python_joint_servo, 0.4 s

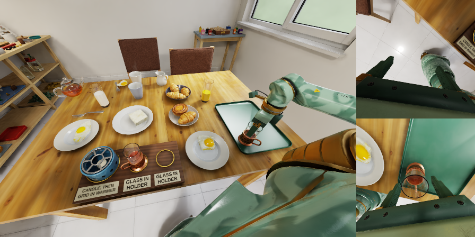R joints 114 120 -108 127 -132 104 -30, 263 -511 101, 1 0 -100, 11 -99 0, 78. L joints 12 122 -11 128 131 -73 50, 366 402 189, -1 0 -100, 0 -100 0, 110. Torso joints 235. Base. Head -34 47. Camera 178 -44 518, 57 -38 -73, -55 -83 0
right.servo_j([1.984, 2.089, -1.879, 2.225, -2.306, 1.821, -0.531])
right.gripper.move(0.078)
left.servo_j([0.202, 2.135, -0.191, 2.238, 2.289, -1.278, 0.881])
left.gripper.move(0.110)
torso.move(0.235)
base.move(0.000, 0.000, 0.000)
head.move(-0.586, 0.816)

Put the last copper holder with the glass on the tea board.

right.servo_j([1.992, 2.076, -1.981, 2.205, -2.316, 1.718, -0.476])
